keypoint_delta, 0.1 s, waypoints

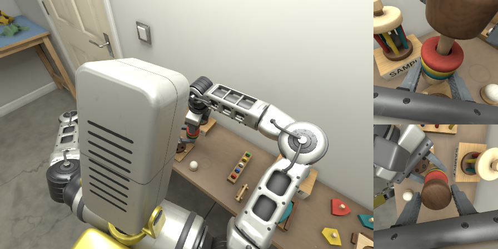R 49 563 477, -2 98 20, 38 -18 91, 56. L 38 664 499, 82 50 27, 18 23 -96, 48. Base. Camera 736, 2 77 64, 100 -3 0

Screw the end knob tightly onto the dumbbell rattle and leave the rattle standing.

R500499501503501493499500504 L499500501498497513506505480 B500500500
